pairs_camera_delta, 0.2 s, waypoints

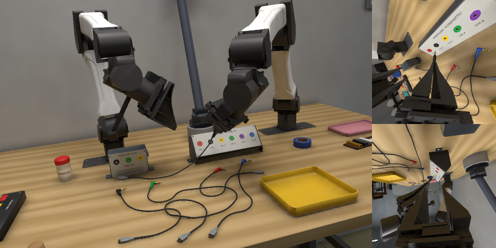R -42 2 720, 78 41 46, -40 -23 89, 35. L 83 16 738, -49 66 57, 67 70 -25, 3. Camera 329, -9 -96 -28

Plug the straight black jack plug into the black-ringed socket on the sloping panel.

L: position x=+0 y=+0 z=+0 grip=-3
